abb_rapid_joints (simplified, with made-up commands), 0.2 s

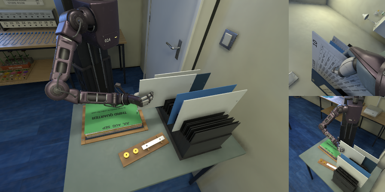R joints 18 47 -66 103 80 49 48, 462 -85 207, 47 85 23, 84 -51 18, 0, tips 12 34 104, 17 47 105, 3 45 105, -11 43 102, -24 43 92. Torso joints 738. Base. Camera 703 -518 660, -39 61 -70, 81 59 6
MoveAbsJ [18.0,46.7,-65.7,103.2,79.8,48.8,47.6], v10, fine, tool0;
g_MoveTo 0.0;
Set_thumb [12.2,34.0,104.3];
Set_index [16.9,47.2,105.4];
Set_middle [2.8,45.5,105.3];
Set_ring [-10.7,42.6,102.3];
Set_little [-23.5,42.8,92.0];
Set_torso [738.1];
Set_base [0.0,0.0,0.0];

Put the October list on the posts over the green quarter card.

MoveAbsJ [13.7,55.0,-65.4,108.2,77.1,53.0,52.0], v300, fine, tool0;
Set_thumb [14.2,47.5,99.0];
Set_index [16.7,38.6,102.3];
Set_middle [3.2,42.4,103.6];
Set_ring [-10.2,40.1,101.3];
Set_little [-23.4,43.0,91.9];
Set_base [0.0,0.1,0.0];
